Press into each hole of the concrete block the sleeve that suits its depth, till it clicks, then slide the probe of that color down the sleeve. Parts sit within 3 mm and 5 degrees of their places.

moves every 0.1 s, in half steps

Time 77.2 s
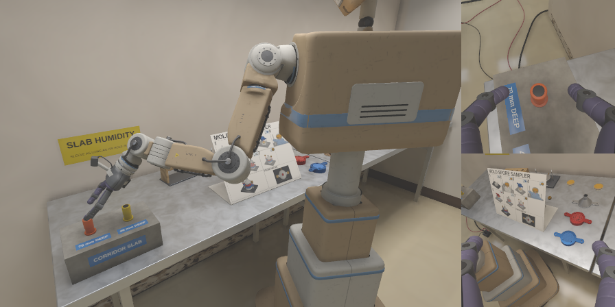C522 R655543524421558518542530586126t500426646i500574647e724479457 L396606408433569474463500593069t500544646i500458647e499574402

L556428521e531522520
L549450517e525520522
L535466512e517516520
L516480506e506508513
L505492503e502502506
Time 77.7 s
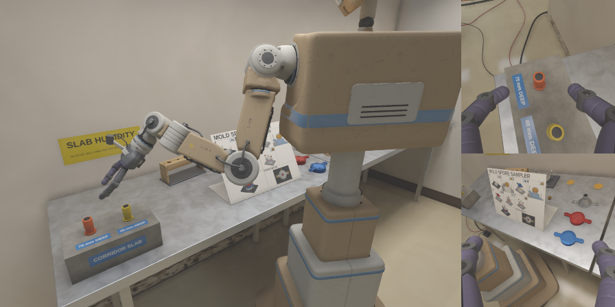C522 R655543524421558518542530586126t500426646i500574647e724479457 L406594412433569474463500593070t500544646i500458647e504578407

Le498498501
hold
hold
hold
hold
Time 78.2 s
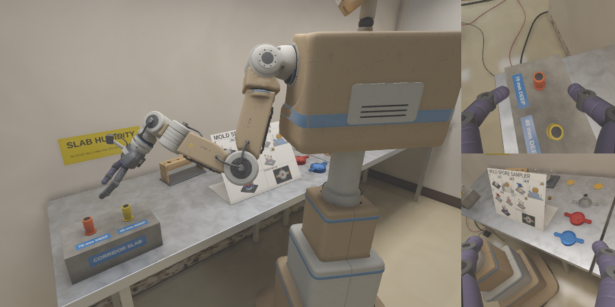C522 R655543524421558518542530586126t500426646i500574647e724479457 L406594412433569473463500593070t500544646i500458647e504578407

hold
hold
hold
hold
hold
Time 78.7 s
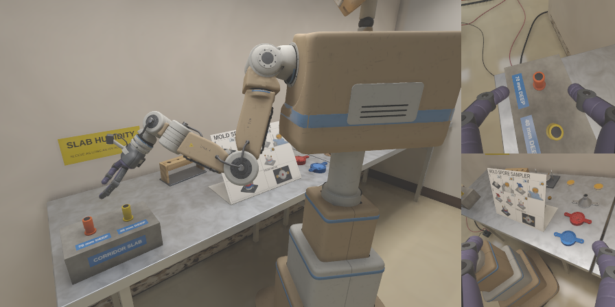C522 R655543524421558518542530586126t500426646i500574647e724479457 L406594412433569473463500593070t500544646i500458647e504578407

done
